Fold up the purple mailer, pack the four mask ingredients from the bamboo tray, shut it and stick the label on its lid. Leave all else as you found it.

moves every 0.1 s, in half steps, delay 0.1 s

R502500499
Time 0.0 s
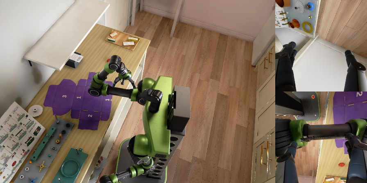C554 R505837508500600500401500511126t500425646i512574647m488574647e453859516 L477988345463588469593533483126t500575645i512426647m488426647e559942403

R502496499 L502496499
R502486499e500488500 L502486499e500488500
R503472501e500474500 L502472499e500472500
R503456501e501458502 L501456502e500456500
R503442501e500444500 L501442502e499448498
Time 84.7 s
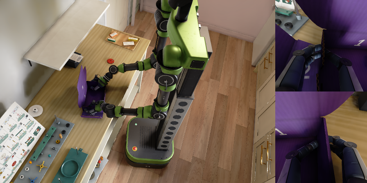C554 R440887541423564505502495600015t500486642i512518645m488518645e565825564 L438886484417556504505500600000t500509644i512494646m488495645e564825453

R504496508472496501500
R504496510470494501500m500478490
R504496512468492501500
R504498512472490503500t500516492m500476489
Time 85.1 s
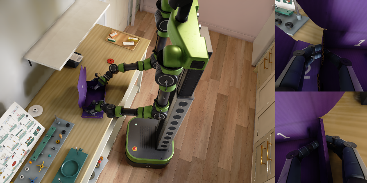C554 R440886542423564499505508600014t500487641i512517645m488519645e565825564 L439886484417556504505500600000t500509644i512495646m488495645e565825453

R504504508492490504500
R502510504516490505500
R502514502534492505500
R504516502538492505500t500520491i500477489m500475488
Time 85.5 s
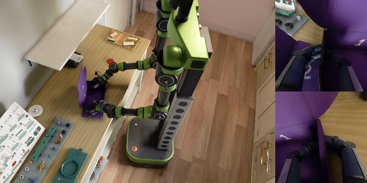C554 R440886542424565496504511599013t500487642i512515645m488518645e565825564 L439885484416555504505500600000t500509644i512495646m488495645e565825453

R504514502528494507500t500519492i500477490
R504510500516494507500
Rt500517493i500477490m500479490
Ri500477489m500479490
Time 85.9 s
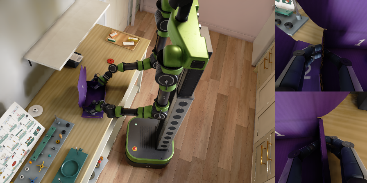C554 R440887543425566507503493600004t500491641i512512644m488512644e565825564 L439886484417555504505500600000t500509644i512495646m488495645e564825453

Ri500476489
Rm500479489
R504510498494496506500t500512495i500483493m500484492
R504512498486496507500t500507497i500486494m500487493
R504516498482496507500t500504499i500488495m500489495
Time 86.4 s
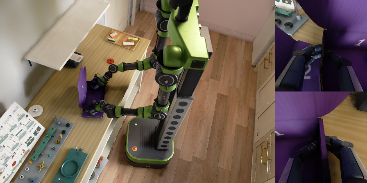C554 R440887543425565506503494600004t500491642i512512645m488512644e565825564 L439886484417555504505500600000t500509644i512495646m488495645e564825453

R504526498t500502500i500490496m500489495
R504534498t500506497i500491497m500494498
R504538500t500505497i500492497m500494498
R504538500t500504498m500495498
